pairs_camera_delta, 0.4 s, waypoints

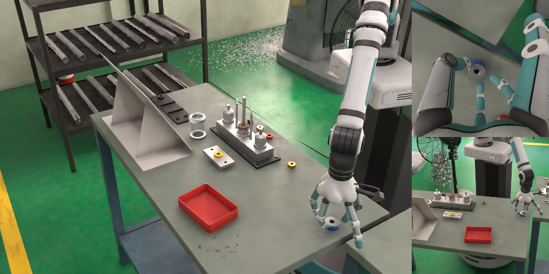R 340 220 1171, 3 85 53, -100 6 -4, 47, tips 0 -32 147, 102 -33 137, 17 24 146, -19 27 147, -107 -35 135. Base. Camera 857, -3 -84 -54

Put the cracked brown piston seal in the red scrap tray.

position x=-56 y=-143 z=+36 rotation rx=-9.0 ry=-0.8 rz=+2.3 grip=+2 thumb thumb_x=+0 thumb_y=+0 thumb_z=+0 index index_x=+10 index_y=-3 index_z=-8 middle middle_x=+1 middle_y=+2 middle_z=+1 ring ring_x=-1 ring_y=+0 ring_z=+0 little little_x=-6 little_y=-2 little_z=-6 | base forward=+0 left=+0 turn_left=+0.0
